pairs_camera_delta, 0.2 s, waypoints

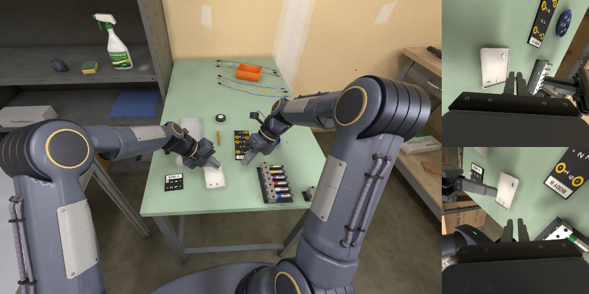R 90 53 721, -48 72 50, 66 -7 74, 10. L -18 65 745, 62 44 65, 75 -57 -33, 4. Base. Camera 668, 0 -67 -74

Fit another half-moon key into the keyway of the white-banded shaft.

R: position x=-23 y=+1 z=-6 rotation rx=-4.1 ry=+3.1 rz=+8.6 | L: position x=-1 y=-3 z=-2 rotation rx=+2.4 ry=+6.7 rz=+0.7 grip=+2 | base forward=+0 left=+0 turn_left=+0.0
